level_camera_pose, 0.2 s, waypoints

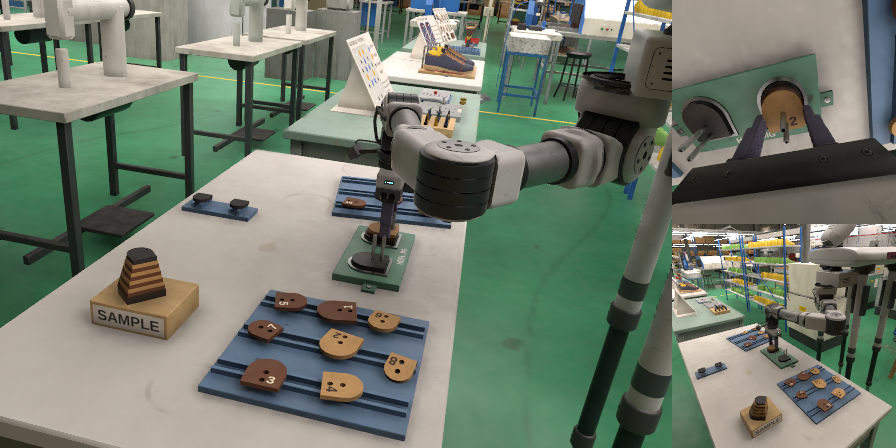R 137 448 1070, 1 100 1, 24 -1 97, 52. Base. Camera 494, 3 39 92, 100 -8 0
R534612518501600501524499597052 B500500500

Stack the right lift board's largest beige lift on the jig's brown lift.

R534612518500600501524499597067
